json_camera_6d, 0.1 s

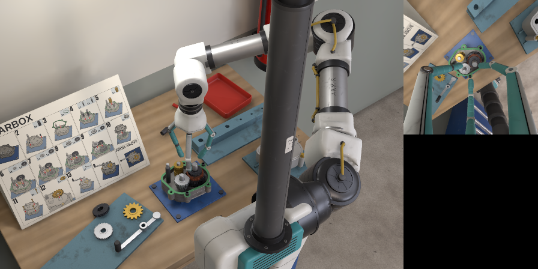R -32 68 1549, -2 68 74, 82 43 -37, 45, tips 0 -29 199, 25 14 199, -25 15 199. Base. Camera 1342, 1 -68 -74
{"arm": {"position": [-0.032, 0.068, 1.549], "rotation": [0.566, -0.601, 0.565, 0.825, 0.427, -0.372], "gripper": 0.045, "thumb": [0.000, -0.029, 0.199], "index": [0.025, 0.014, 0.199], "middle": [-0.025, 0.015, 0.199]}, "base": [0.000, 0.000, 0.000]}

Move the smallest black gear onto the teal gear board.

{"arm": {"position": [-0.020, 0.085, 1.579], "rotation": [0.596, -0.587, 0.547, 0.803, 0.445, -0.397], "gripper": 0.045, "thumb": [0.000, -0.029, 0.199], "index": [0.025, 0.014, 0.199], "middle": [-0.025, 0.015, 0.200]}, "base": [0.000, 0.000, 0.000]}
